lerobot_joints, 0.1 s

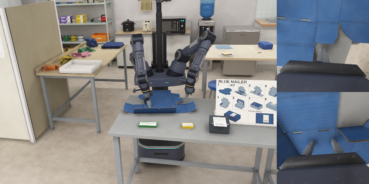R joints -21 57 -21 96 19 32 82, 486 -81 17, 0 22 -98, -100 -1 0, 60. L joints 25 43 19 113 -44 31 -62, 412 204 21, 1 -21 -98, -100 0 -1, 0. Torso joints 538. Base. Camera 2330 1 912, -92 -8 -39, -7 100 -5
{"right_j1.pos": -21.3, "right_j2.pos": 56.9, "right_j3.pos": -20.8, "right_j4.pos": 95.9, "right_j5.pos": 19.4, "right_j6.pos": 31.9, "right_j7.pos": 82.1, "right_grip.pos": 54, "left_j1.pos": 25.4, "left_j2.pos": 43.3, "left_j3.pos": 19.1, "left_j4.pos": 113.5, "left_j5.pos": -44.5, "left_j6.pos": 30.5, "left_j7.pos": -61.7, "left_grip.pos": 0, "t1.pos": 538.3, "forward.pos": 0.0, "left.pos": 0.0, "turn_left.pos": 0.0}

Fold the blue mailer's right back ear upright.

{"right_j1.pos": -20.5, "right_j2.pos": 58.1, "right_j3.pos": -20.3, "right_j4.pos": 95.4, "right_j5.pos": 19.8, "right_j6.pos": 31.3, "right_j7.pos": 81.8, "right_grip.pos": 55, "left_j1.pos": 24.2, "left_j2.pos": 43.3, "left_j3.pos": 18.9, "left_j4.pos": 113.5, "left_j5.pos": -44.4, "left_j6.pos": 30.5, "left_j7.pos": -60.7, "left_grip.pos": 0, "t1.pos": 537.8, "forward.pos": 0.0, "left.pos": 0.0, "turn_left.pos": 0.0}
